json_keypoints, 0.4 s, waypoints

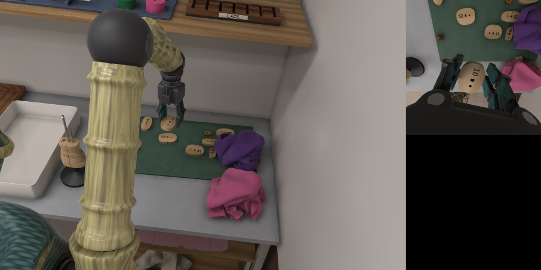R 743 -218 257, 0 -1 -100, -20 -98 1, 52. Base. Camera -204 -415 1058, 74 6 -67, 15 -99 8
{"arm": {"points": [743.1, -216.7, 376.9, 750.6, -182.5, 256.6, 736.4, -253.1, 257.2]}, "base": [0.0, 0.0, 0.000]}

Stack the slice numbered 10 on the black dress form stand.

{"arm": {"points": [684.4, -119.1, 407.0, 667.5, -92.1, 287.0, 701.6, -146.3, 287.1]}}
